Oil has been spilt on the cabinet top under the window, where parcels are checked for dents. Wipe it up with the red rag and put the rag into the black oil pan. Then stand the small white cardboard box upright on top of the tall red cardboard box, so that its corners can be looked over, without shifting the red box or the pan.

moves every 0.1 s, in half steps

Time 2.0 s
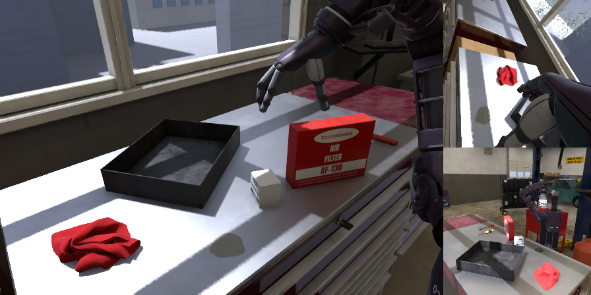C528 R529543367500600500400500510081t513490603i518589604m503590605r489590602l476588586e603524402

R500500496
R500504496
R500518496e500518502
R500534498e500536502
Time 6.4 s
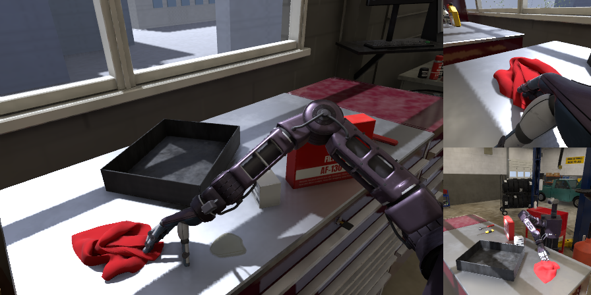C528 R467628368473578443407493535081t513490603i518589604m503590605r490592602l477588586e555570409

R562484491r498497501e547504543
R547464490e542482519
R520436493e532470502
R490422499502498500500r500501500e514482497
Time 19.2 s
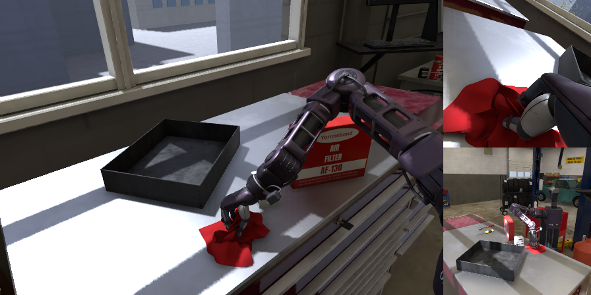C528 R499628384490597477403495523001t515524604i518538604m503537605r491538600l477539591e574558429

R428506447
R466506422
R504506415
R547506428
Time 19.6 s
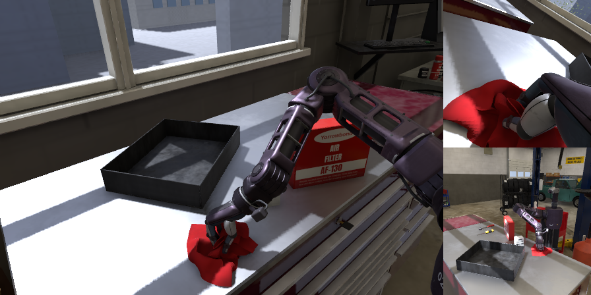C528 R494628370490597478403495523001t515524604i518539604m503537605r491538600l477539591e560555421

R573506452
R586506492
R582506528e574530553
R559506562
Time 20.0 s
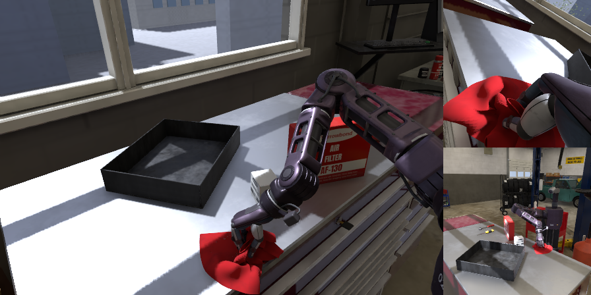C528 R509628370489597477403495523001t515524604i518539604m503537605r491538600l477539591e567557426

R528506580
R486506581
R451506568
R422506536
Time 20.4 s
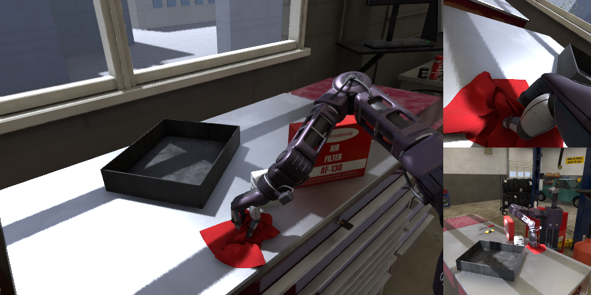C528 R506628385490597477403495523001t515524604i518539604m503537605r491538600l477539591e579561432

R410506503
R419506462
R441506432
R482506417
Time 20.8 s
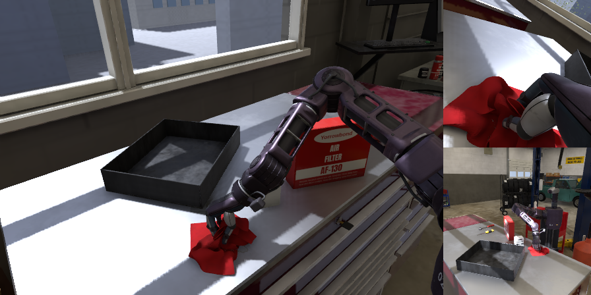C528 R492628377490597478403496523001t515524604i518539604m503537605r491538600l477539591e565556423

R520506416
R555504434
R575504458
R573506483e528520528
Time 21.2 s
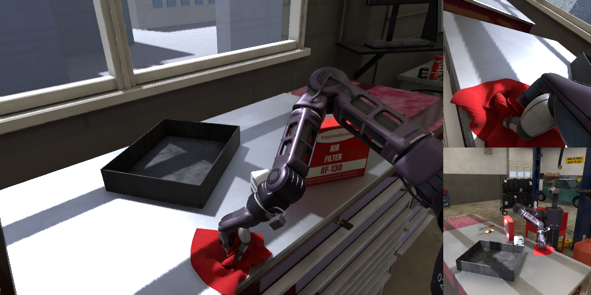C528 R503628366490597478403495523001t515524604i518539604m503537605r491538600l477539591e561555421

R558506498e528520526
R532506502
R514506501
hold
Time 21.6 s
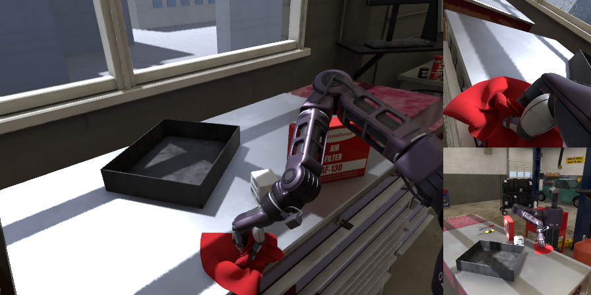C528 R508628367489597477403495523001t515524604i518539604m503537605r491538600l477539591e565558424

hold
hold
R513506513
R522506532
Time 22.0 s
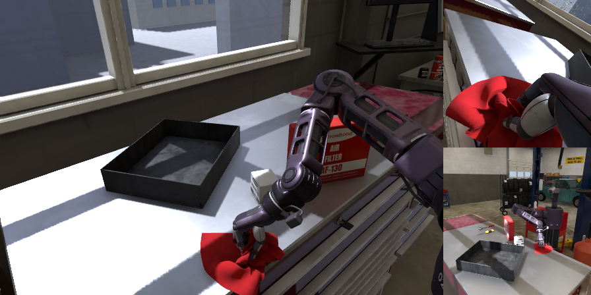C528 R509628368490597477403495523001t515524604i518539604m503537605r491538600l477539591e566558425

R523506560
R512506581
R482508582
R449508568
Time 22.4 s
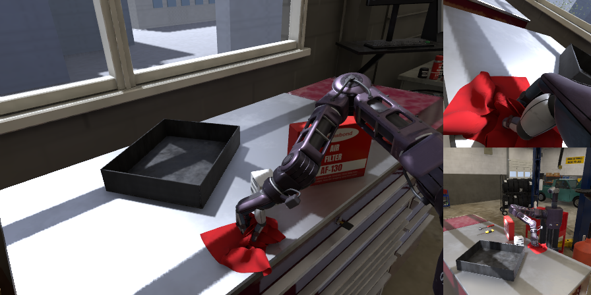C528 R509628382490597477403495523001t515524604i518539604m503537605r491538600l477539591e579562432

R420508536
R408506501
R421508460
R443508432
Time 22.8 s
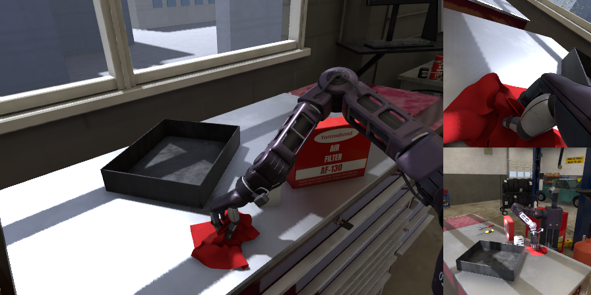C528 R494628381490597477403496523001t515524604i518539604m503537605r491538600l477539591e568557426

R484506417
R520506414
R557506434
R579506462e517502511
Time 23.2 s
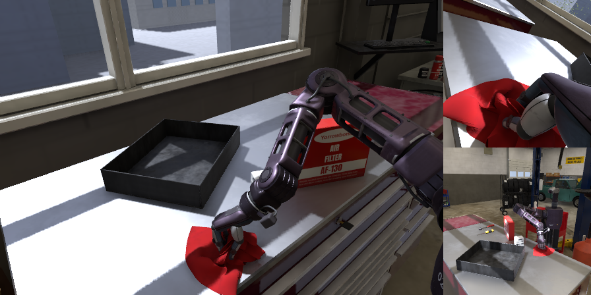C528 R499628367490597478403495523001t515525604i518539604m503537605r491538600l477539591e560555421

R587506506e551508532
R577506540e578518548
R549506571e590526551
R516508583e583530544
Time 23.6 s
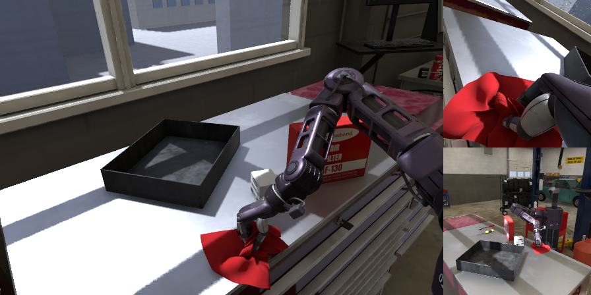C528 R511628376489597477403495523001t515524604i518539604m503537605r491538600l477539591e573558428

R474506578e546512521
R440506559
R416506526
R409508491
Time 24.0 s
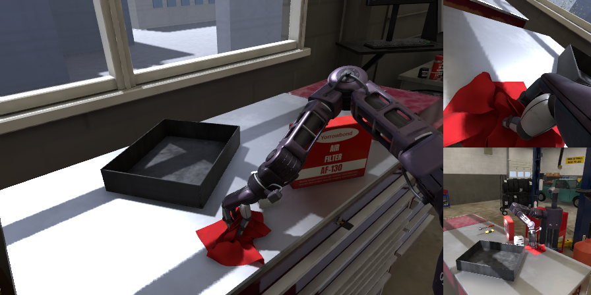C528 R500628385490597477403496523001t515524604i518539604m503537605r491538600l477539591e575557429

R426506451
R454506425
R496508414
R524506420
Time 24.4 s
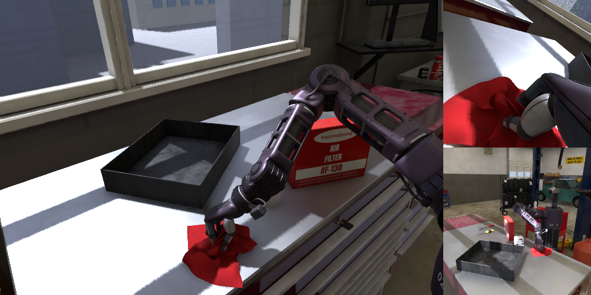C528 R494628372490597478403495523001t515525604i518539604m503537605r491538600l477539591e561554420

R528506446
R516506475
hold
hold
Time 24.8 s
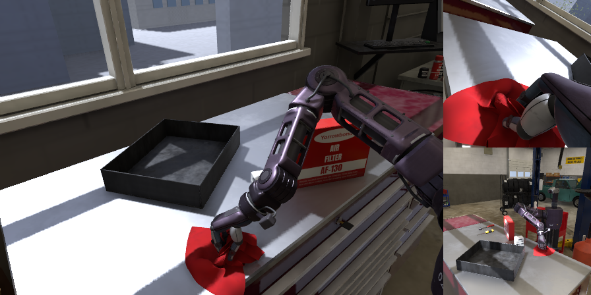C528 R496628367490597478403495523001t515525604i518539604m503537605r491538600l477539591e559554419

hold
R508506495
R538506493
R570506495
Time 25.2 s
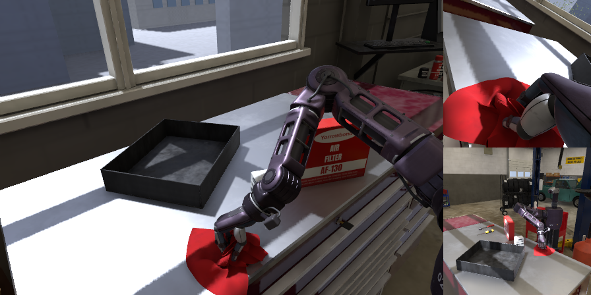C528 R500628367490597477403495523001t515525604i518539604m503537605r491538601l477539591e560554420

R582506520
R572506551
R540506575
R504508582e577534542
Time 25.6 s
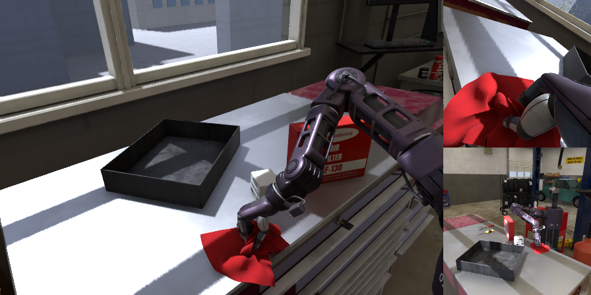C528 R511628377489597477403495523001t515525604i518539604m503537605r491538601l477539591e574558429

R461506573e533516518
R432506553e487494493
R415506516e444476470
R412506478
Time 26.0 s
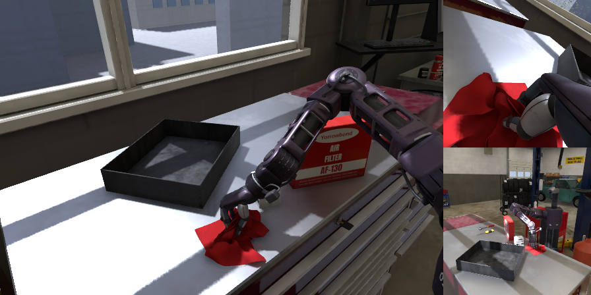C528 R499628385490597477403496523001t515525604i518539604m503537605r491538600l477539591e574557429

R433508441
R462506419
R506506413
R541506425
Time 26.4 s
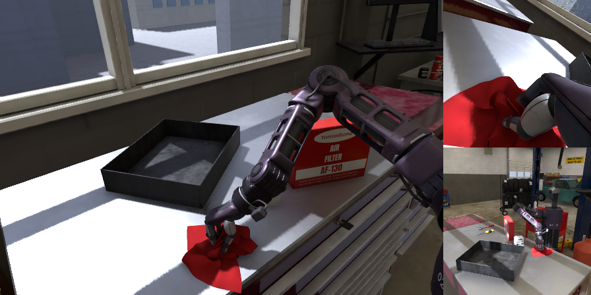C528 R494628371490597478403495523001t515525604i518539604m503537605r491538600l477539591e560554420

R571506455
R583506490
R577506532
R555506564
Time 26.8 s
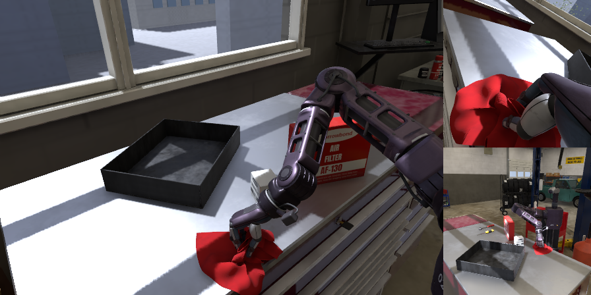C528 R508628371489597477403495523001t515525604i518539604m503537605r491538601l477539591e566556425

R514506577
R473506570
R437508541
R420508506
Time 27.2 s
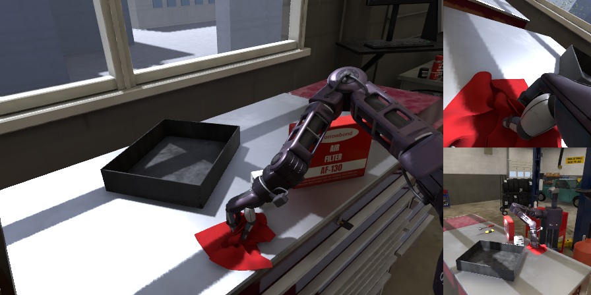C528 R503628382490597477403495523001t515525604i518539604m503537605r491538600l477539591e574557429

R432506475
R457506465
R482506473
hold
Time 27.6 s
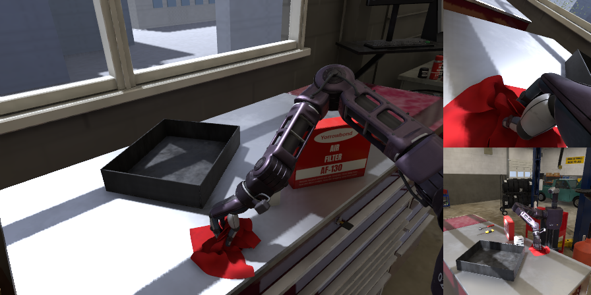C528 R495628377490597477403496523001t515525604i518539604m503537605r491538600l477539591e565554423

hold
hold
hold
hold
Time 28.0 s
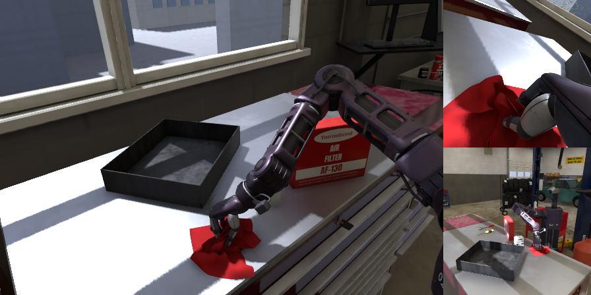C528 R495628377490597477403495523001t515525604i518539604m503537605r491538600l477539591e565554423

R498490498e509504507
R498468498e514488503
R498436500500502500500
R500408504500502502500
